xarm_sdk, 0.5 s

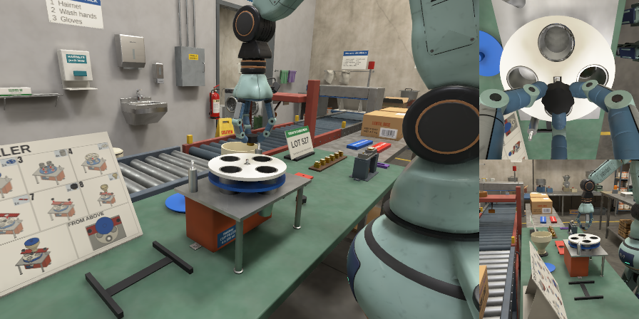R 367 -76 278, 0 -1 -100, -68 74 -1, 31, tips 0 -24 146, 19 11 147, -21 12 146. Base. Camera 101 548 426, 41 -86 -30, -90 -44 2
arm.set_servo_cartesian([367.0, -76.4, 278.0, -179.6, -0.6, -137.4])
arm.set_gripper_position(184)
arm.move_thumb(0.0, -23.7, 146.3)
arm.move_index(18.9, 10.9, 146.5)
arm.move_middle(-21.3, 12.2, 146.0)
base.move(0.0, 0.0, 0.0)

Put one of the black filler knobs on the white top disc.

arm.set_servo_cartesian([371.5, -69.1, 269.8, -180.0, -0.3, -135.9])
arm.set_gripper_position(96)
arm.move_thumb(0.0, -13.9, 142.6)
arm.move_index(8.7, 1.3, 141.0)
arm.move_middle(-11.7, 4.9, 141.4)
base.move(0.2, -0.1, 0.0)
